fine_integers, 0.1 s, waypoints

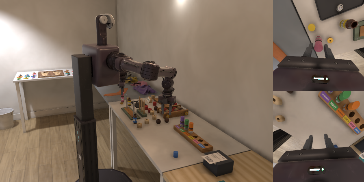R 334 -389 191, 0 0 -100, 52 -85 0, 40. L 438 412 94, 0 0 -100, -58 -81 0, 40. Base. Camera -637 -1522 809, 52 80 -30, 84 -54 0
33397,-38896,19105,-30246,-8479,24,3977,43777,41214,9407,-29892,9620,32,3953,0,0,0

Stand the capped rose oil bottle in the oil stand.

33385,-38946,19063,-30238,-8412,68,3977,43795,41224,9350,-30985,-5201,62,3953,-10,4,0
